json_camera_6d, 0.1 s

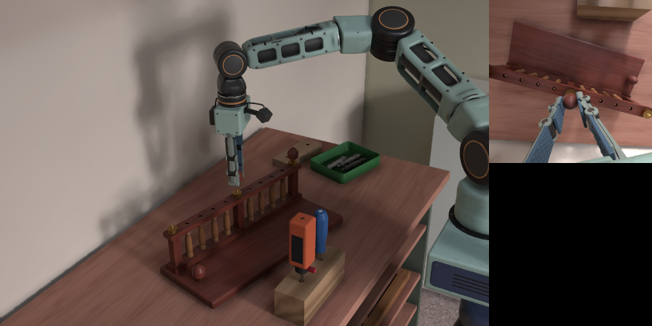R -20 24 1521, 4 88 48, -25 47 -84, 26. Base. Camera 938, -4 -88 -48
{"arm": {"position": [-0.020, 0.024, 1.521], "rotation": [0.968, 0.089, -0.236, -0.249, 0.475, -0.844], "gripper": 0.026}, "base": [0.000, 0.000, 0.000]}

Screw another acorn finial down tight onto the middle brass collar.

{"arm": {"position": [-0.020, 0.034, 1.527], "rotation": [0.968, 0.090, -0.236, -0.250, 0.474, -0.844], "gripper": 0.017}, "base": [0.000, 0.000, 0.000]}
